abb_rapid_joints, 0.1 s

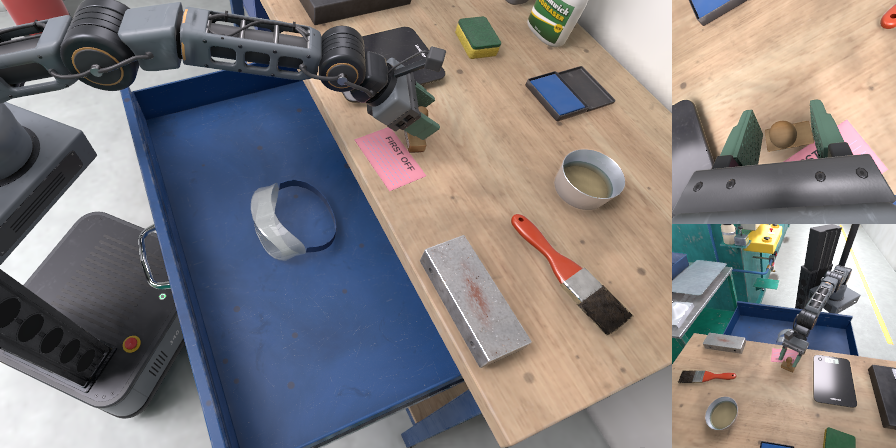R joints 67 67 32 1 29 0, 371 -726 220, 32 -73 -61, -92 -39 -1, 54. Torso joints 439. Camera -217 -770 793, 49 15 -86, 38 -93 5
MoveAbsJ [66.9,66.7,31.6,0.6,29.0,-0.4], vmax, fine, tool0;
g_MoveTo 54.1;
Set_torso [438.9];

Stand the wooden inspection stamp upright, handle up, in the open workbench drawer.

MoveAbsJ [66.9,67.7,30.3,0.7,28.6,-0.4], vmax, fine, tool0;
g_MoveTo 14.1;
